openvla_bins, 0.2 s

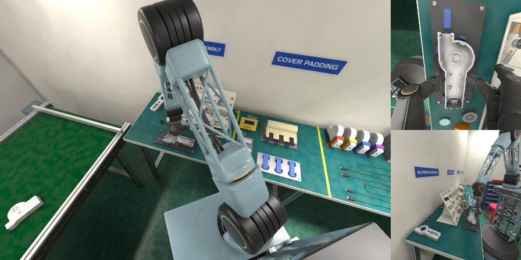R -102 51 1046, 2 58 82, 30 -78 54, 42, tips 0 -34 175, 30 95 176, 0 31 178, -30 94 176. Camera 1715, 0 -62 -78

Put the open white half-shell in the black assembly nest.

128 130 131 128 128 128 46 128 128 128 128 128 128 128 128 128 128 128 128
